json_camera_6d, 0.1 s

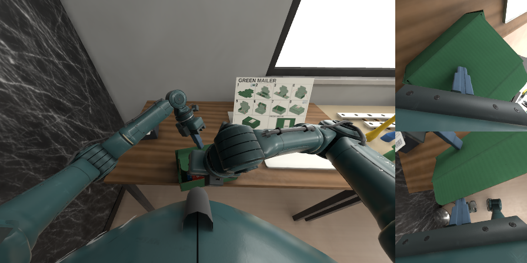R 14 119 384, -23 44 87, 97 14 19, 0. L 11 57 544, 41 81 41, 70 0 -72, 0. Base. Head 0 45. Camera 564, 0 -71 -71
{"right": {"position": [0.014, 0.119, 0.384], "rotation": [0.039, -0.886, 0.462, 0.973, 0.140, 0.186], "gripper": 0.000}, "left": {"position": [0.011, 0.057, 0.544], "rotation": [0.585, -0.580, 0.567, 0.697, 0.002, -0.717], "gripper": 0.000}, "base": [0.000, 0.000, 0.000], "head": [0.000, 0.787]}

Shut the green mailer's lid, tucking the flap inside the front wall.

{"right": {"position": [0.015, 0.123, 0.394], "rotation": [0.041, -0.888, 0.459, 0.973, 0.140, 0.184], "gripper": 0.004}, "left": {"position": [0.011, 0.066, 0.549], "rotation": [0.585, -0.575, 0.572, 0.702, 0.005, -0.712], "gripper": 0.003}, "base": [0.000, 0.000, 0.000], "head": [0.001, 0.786]}
